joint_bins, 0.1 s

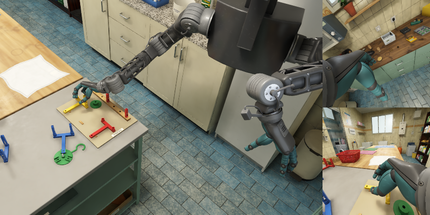R joints -26 33 19 103 -23 -68 127, 369 -677 102, 52 -38 -76, -35 -91 21, 27, tips 15 26 124, 24 68 125, 7 68 125, -10 40 65. L joints 128 24 -122 85 97 -98 127, 590 191 467, 5 -8 -99, -24 -97 7, 96, tips 15 12 123, 21 -106 124, 4 -106 125, -13 -107 122. Torso joints 509. Base. Camera 1172 71 1149, -65 -25 -72, -43 90 8

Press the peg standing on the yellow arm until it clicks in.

129 128 127 126 127 129 129 72 128 128 128 128 128 128 128 128 128 128 128 128 128 128 128 128 128 128 128 255 128 128 128 128 128 128 128 128 128 128 128 128 128 128 128 128
